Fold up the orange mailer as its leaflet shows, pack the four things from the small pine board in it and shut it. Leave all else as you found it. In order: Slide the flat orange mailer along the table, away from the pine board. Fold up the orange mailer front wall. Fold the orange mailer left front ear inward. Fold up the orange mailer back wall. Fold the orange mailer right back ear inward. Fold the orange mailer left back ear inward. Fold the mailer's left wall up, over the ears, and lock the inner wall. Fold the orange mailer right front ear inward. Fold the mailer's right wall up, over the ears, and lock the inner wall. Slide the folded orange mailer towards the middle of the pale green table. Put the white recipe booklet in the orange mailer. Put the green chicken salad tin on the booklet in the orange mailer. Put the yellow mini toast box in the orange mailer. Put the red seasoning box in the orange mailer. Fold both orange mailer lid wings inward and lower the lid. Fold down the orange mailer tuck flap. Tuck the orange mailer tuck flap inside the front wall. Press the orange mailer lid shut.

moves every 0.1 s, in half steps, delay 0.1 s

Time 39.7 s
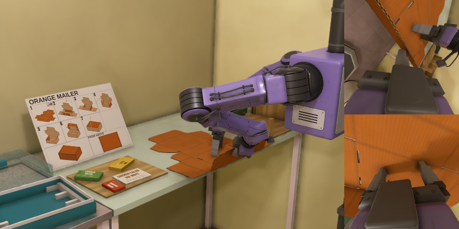C516 R548680722491600502528501596092e625586734 L562667684479569570506430571000e516593597

L437506559484500494500
L447518551484500496500
L459524539488500496500
L469526531490500498500
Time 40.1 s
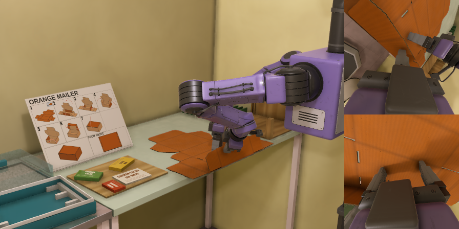C516 R548680722491600503528500596092e625586734 L554668692482575563504436577000e515588600

L474526523492500498500
L480522516
L490512508
L514490486506500502500e498508482
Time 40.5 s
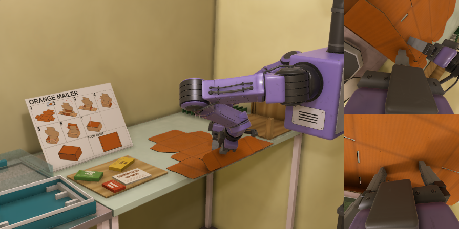C516 R548680722491600503528500596092e625586734 L551671694483578560504439579000e516587603

R502520500 L537472463516500506500e497516466
L563474439524500508500
L572488423524498506500
L556508409504496498500
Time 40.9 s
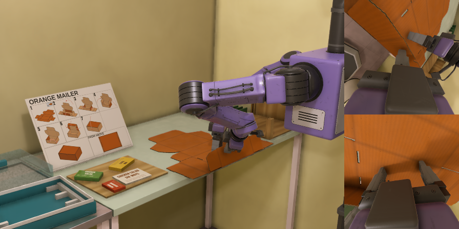C516 R548680722491600503528500596092e625586734 L557667689481573566506434575000e515588600

L530524399480494486500
L500530396456492477500
L476534394443490471500e491452446
L452540407445492471500e493454438
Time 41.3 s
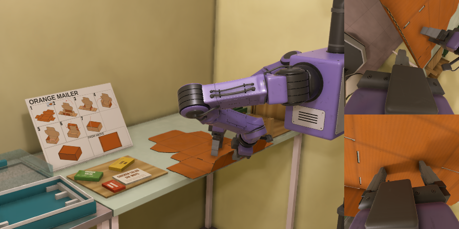C516 R548680722491600503528500596092e625586734 L561670674483579559500440580000e515589593

L436546421453494475500e497466438
L443538447470496483500
hold
L482512488
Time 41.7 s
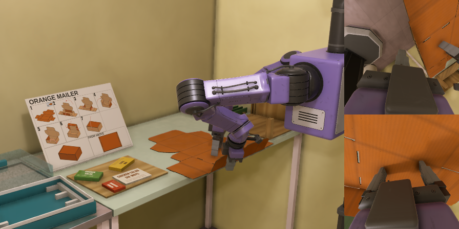C516 R548680722491600503528500596092e625586734 L554676663492592539491460591000e514584584

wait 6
L498502502
hold
hold
L476494508
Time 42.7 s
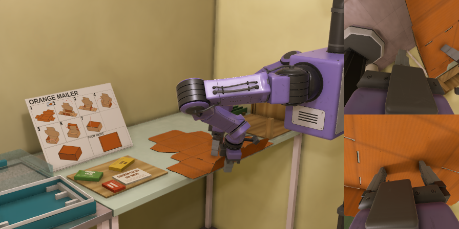C516 R548680722491600503528500596092e625586734 L552676662493593537491462592000e514583583

L454484517
L435478529500500498500
L431476539498500496500
L435480551498500494500
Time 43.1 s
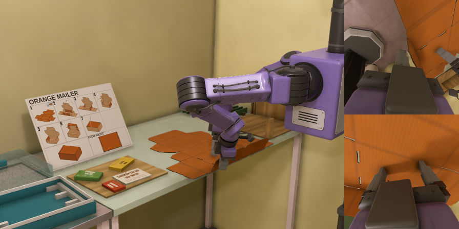C516 R548680722491600503528500596092e625586734 L547674664493593537491462592000e514581582

L443486563498502490500
L457492575498502488500
L474492581498502486500
L500488580496502484500e501502566
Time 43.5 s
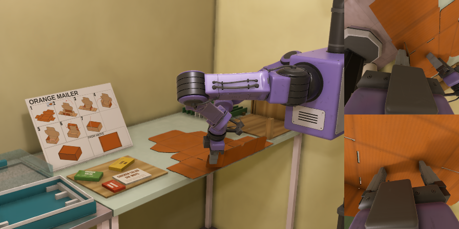C516 R548680722491600503528500596092e625586734 L539672673498593536490464593000e513578585

L522484576492504482500
L543480569490504482500
L557478561488504482500
L569484551486502484500
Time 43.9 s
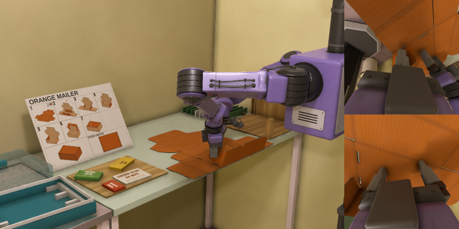C516 R548680722491600503528500596092e625586734 L542670683506595532488469594000e514577596

L573490539486502486500
L567500527488502490500
L552506513490502494500
L542512505492502496500
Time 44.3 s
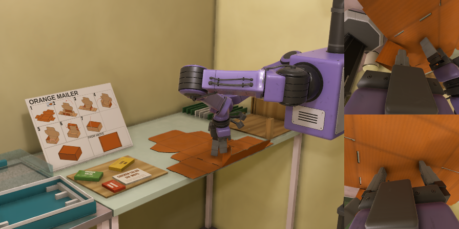C516 R548680722491600503528500596092e625586734 L552668689513596525488477596000e515577606

L532512503
L522510502496500498500
R502514500500502500495 L506504504
R508484500500512500500 L466496509504500500500
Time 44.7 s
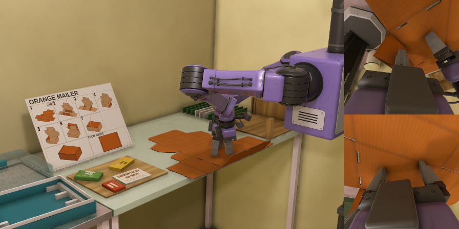C516 R548680722491600503528500596091e625586734 L557669689514597522488480597000e517578610

R516450502498528502489 L428486511508498504500
R528424501498554504500 L402470496514498508500
R538410501498574506490e553446541 L401452468518496514500
R548416497496590506500 L419434442518496516500
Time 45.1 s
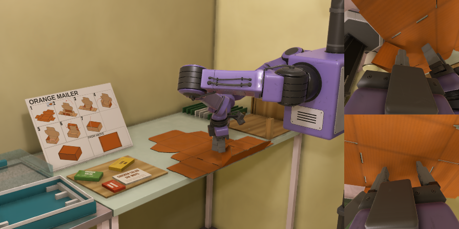C516 R550674723491600503542501591068e627582736 L548667690512596526488476596000e516577607

R550424497496596508490 L439426427518492516510
R550430499496600508500 L457436431512472498500e496482380
R550436497496600508493 L469454441508448478511
R548442487498600512500 L475470450505428460500
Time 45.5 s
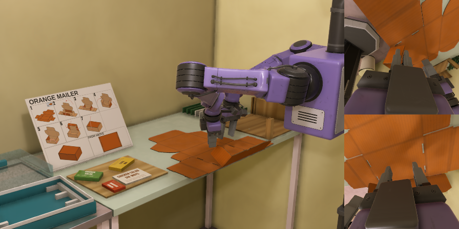C516 R557662722489599507580505560050e636575742 L538657680505594535483466593017e514571590

R543454469498600516500 L477480456505420450507
R539472443502596524500e522496510 L477484460503418444500
R534492417507594532497e502510502 L475488464499418438506
R528508397511590540500e476520490 L473492475495424432500
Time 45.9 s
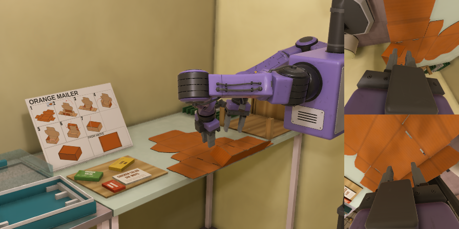C516 R564655717485598513598513514047e642572745 L535653674513591540440475576031e515574575

R526516387511588544500e452528479 L470498487489430426500
R524520382513586546500e425532461 L468506501484440420500e502516488
R522520382513584546500 L464510515482448414504e496536520
R522520380513584546500 L464512525480456410500
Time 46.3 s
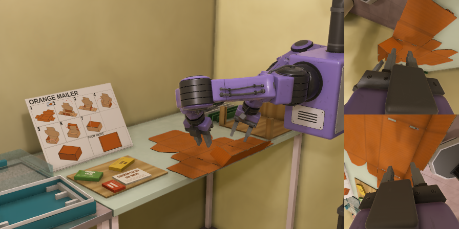C516 R568658701474592529590534472047e637575743 L530653671531585543413507549035e516577569

R522520386513580544497 L463514533480460406500
R516514414509560534500 L465514535480464404500
R511508448 L463514537480464404504
R506502478502518510500 L465514539480466404500
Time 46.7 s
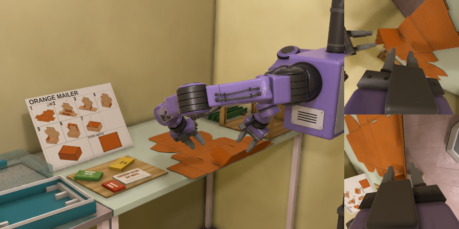C516 R571660685470584546565553445044e621580731 L525656675559568543420553528039e515584577

L463516541480466406500
L463518541480464406500
L463516537482466410500
L472512525487474434500
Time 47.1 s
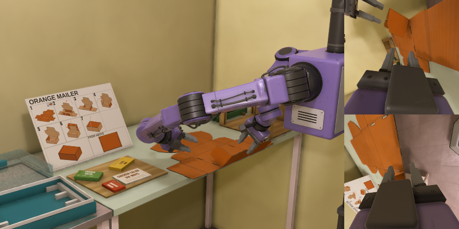C516 R571660683471583548560555442044e618581728 L520658681577543548447584510039e516594591

R500500500 L482508514493484460500
L492502506
hold
hold
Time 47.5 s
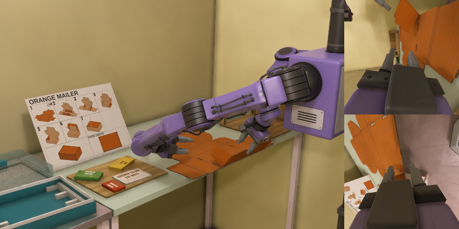C516 R571660683471583548560555442044e618581728 L517659684580523555472596500039e519603600

hold
R496514504502500502500
R494526510506500506497
R492538516
R488540520
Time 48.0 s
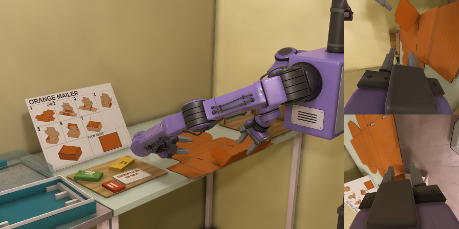C516 R571662684470582548560556442042e617582728 L516659684580522555473596500039e519603600

R486540524
R486538524
R490528518
hold
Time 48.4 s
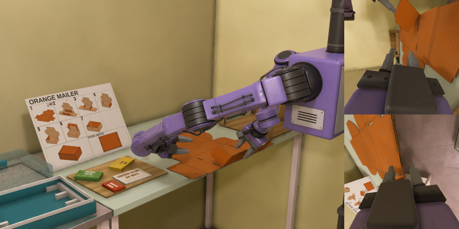C516 R569668687469581550559558443041e618585727 L516659684580522555473596500039e519603600

R498508504
hold
hold
R500500500500500500460
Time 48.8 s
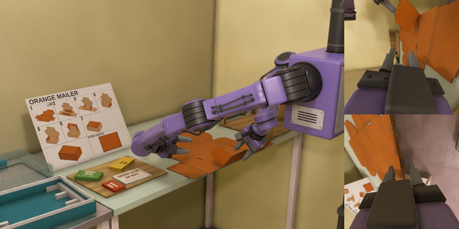C516 R568670688469581550559558443041e618586728 L516659684580522555473596500039e519603600

hold
hold
hold
R504498498
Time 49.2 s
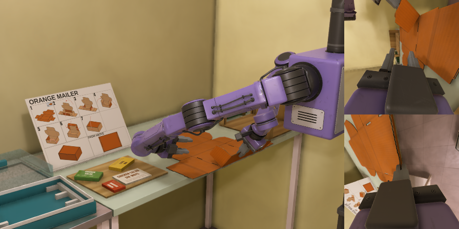C516 R568670688468581550559558443002e618586728 L516659684580522555473596500039e519603600

R516484484492500496500
R531466469482500492500
R543450459474500491500
R551442453470498489500
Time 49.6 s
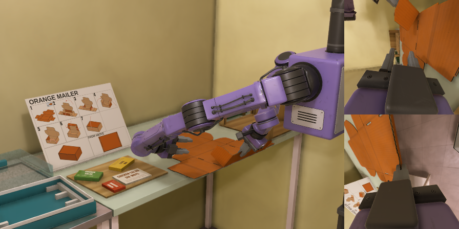C516 R570668687470583548560555442002e619585728 L516659684580522555473596500039e519603600

R555440453468498489500
R557438453466498487500
R557438453466498487500e549502539
R557438455466498487500
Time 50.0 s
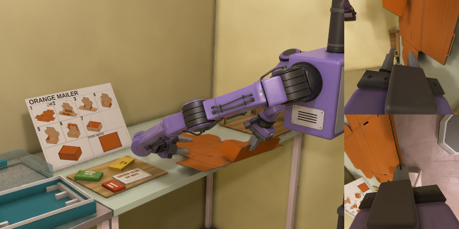C516 R578660680474591533563542434002e624583734 L517659684580522555473596500039e519603600

R559438455466498487500
R557442457466498489500 L504500502498500498500
R543456467474500491500 L520506518492498494500
L541510533488496488500
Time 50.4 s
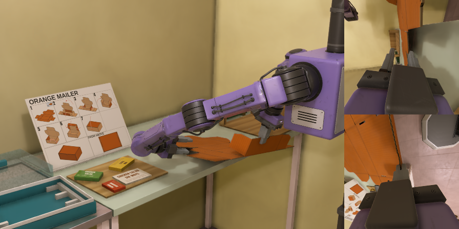C516 R586650673481597516566525429002e632584739 L517659684580522555473596500039e519603600

L557516549482496482500
L565518557480494480500
L567518559480494480500e516526524
L569518559480494480500e518528524
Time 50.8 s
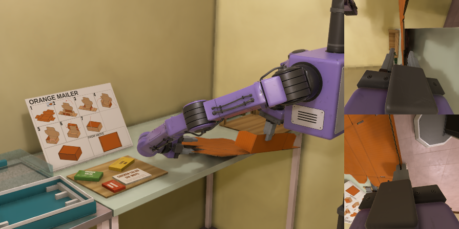C516 R589647670483598510566519428002e634584741 L523661690581521555480598492039e521604602

L569516559480494480500
L565516555480494480500
L547512541
L529508525492496490500
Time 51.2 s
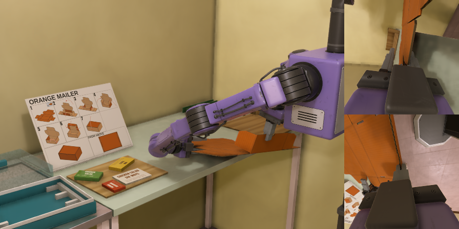C516 R589647670483598510566519428002e634584741 L532663697581519555489598483039e523608606

L512504510496498496500
hold
hold
L502500500500500500461
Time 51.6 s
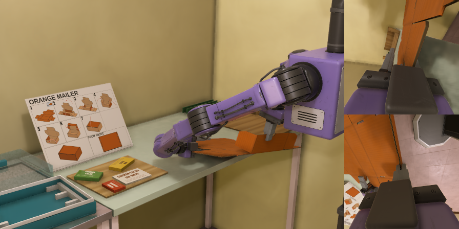C516 R590647670485598510566518427002e634584740 L537665701581517556495597477039e525609608

L502500502
hold
hold
hold
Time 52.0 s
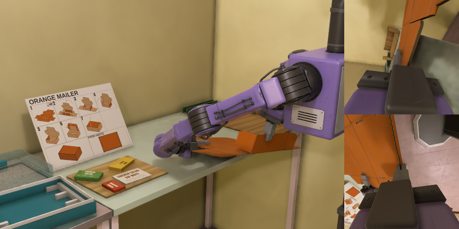C516 R590647670484598510566518427002e634584741 L537665701582517555495597477007e525610609

hold
R488508508502496502500 L492498510514502512500
R478516516504496500500 L484496520530504523500
R468524523504496498500 L477494530543506535500
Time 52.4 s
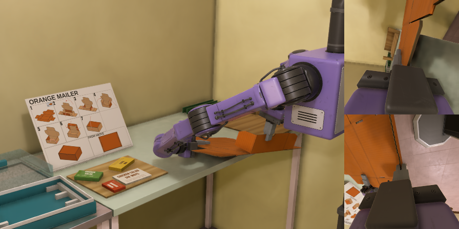C516 R590647671484598510566518427002e634585741 L537665701582517555494597478006e525610609

R465526527506496498500 L475492533549508539500
R463526527506496498500 L473492533551508541500
R463526527506496498500 L475492529553508541500
R463526527506496498500 L477492526553508543500
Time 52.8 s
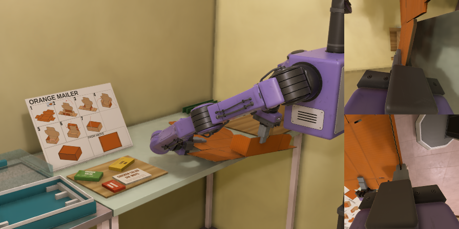C516 R585651674487598512567518428002e633585740 L533664706581519556477597500006e527610614

R465526527506496498500 L478492524553508543500
R465524527506496500500 L480494522553506543500
R466524525506496500500 L482494518553506543500
R466524525506496500500 L484494516551506541500
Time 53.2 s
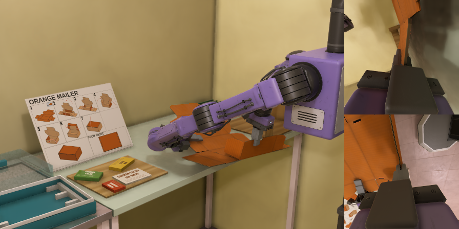C516 R580656679490598515568518429002e631585739 L529662710578521558456585528007e529610619

R466522523506496500500 L486496514549506539500
R468522523506496498500 L488496512547504537500
R468522523 L488498510545504537500
R470522523504496498500 L490498508545504535500
